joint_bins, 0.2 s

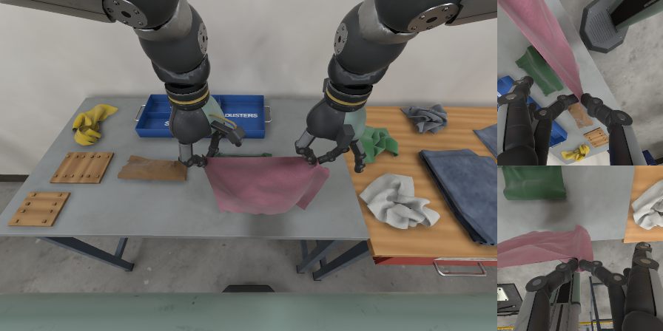R joints 142 34 -117 130 -66 34 -87, 394 -145 316, 0 -1 -100, 1 -100 1, 0, tips 0 -11 143, 23 88 141, 0 5 144, -23 78 145. L joints 132 27 -105 125 -72 33 151, 395 88 316, -1 0 -100, -79 61 1, 0, tips 0 9 144, 23 -77 146, 0 -7 146, -23 -78 145. Torso joints 808. Base. Head 0 54. Camera 128 0 664, 58 0 -81, 0 -100 0

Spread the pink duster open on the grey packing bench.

131 132 134 141 130 130 140 0 128 128 128 128 128 128 128 128 128 128 128 128 130 131 135 141 131 131 142 0 128 128 128 128 128 128 128 128 128 128 128 128 128 128 128 128 128 128
